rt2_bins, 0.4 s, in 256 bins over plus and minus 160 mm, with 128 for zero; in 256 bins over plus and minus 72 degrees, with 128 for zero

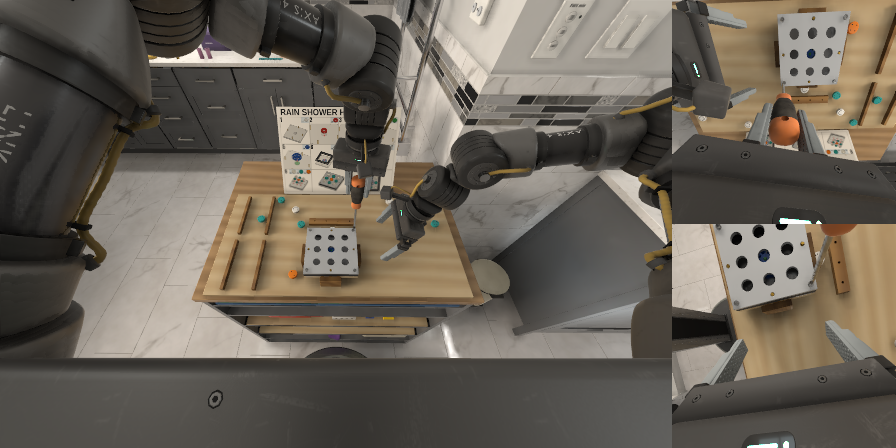R 449 -129 130, 1 42 -91, 100 -1 0, 110. L 507 -53 253, 0 0 -100, 27 96 0, 33. Base. Head 0 54. Camera 123 0 647, 58 0 -81, 0 -100 0

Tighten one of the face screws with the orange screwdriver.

0 128 128 128 128 128 128 1 128 128 123 128 128 128 255 128 128 128 128 128
